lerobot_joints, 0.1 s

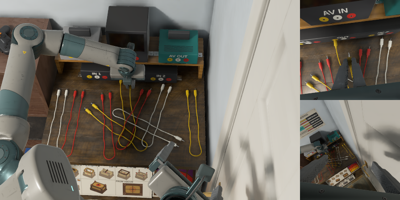R joints 35 137 30 125 -30 64 -126, 304 -222 677, 66 30 -69, 5 -93 -36, 128. L joints 95 46 -113 98 -106 71 -83, 669 342 96, 21 17 -96, 64 -77 0, 11. Torso joints 790. Base. Camera -41 -419 1527, 41 38 -83, 66 -75 -1
{"right_j1.pos": 34.7, "right_j2.pos": 136.7, "right_j3.pos": 30.3, "right_j4.pos": 125.2, "right_j5.pos": -30.2, "right_j6.pos": 63.6, "right_j7.pos": -126.4, "right_grip.pos": 100, "left_j1.pos": 95.1, "left_j2.pos": 45.8, "left_j3.pos": -113.3, "left_j4.pos": 98.4, "left_j5.pos": -106.0, "left_j6.pos": 71.0, "left_j7.pos": -82.6, "left_grip.pos": 9, "t1.pos": 790.2, "forward.pos": 0.0, "left.pos": 0.0, "turn_left.pos": 0.0}

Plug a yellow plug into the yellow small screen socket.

{"right_j1.pos": 34.5, "right_j2.pos": 136.8, "right_j3.pos": 30.4, "right_j4.pos": 125.2, "right_j5.pos": -30.2, "right_j6.pos": 63.5, "right_j7.pos": -126.4, "right_grip.pos": 100, "left_j1.pos": 98.2, "left_j2.pos": 50.0, "left_j3.pos": -112.6, "left_j4.pos": 96.2, "left_j5.pos": -102.4, "left_j6.pos": 72.3, "left_j7.pos": -91.5, "left_grip.pos": 0, "t1.pos": 790.1, "forward.pos": -0.1, "left.pos": 0.0, "turn_left.pos": 0.0}
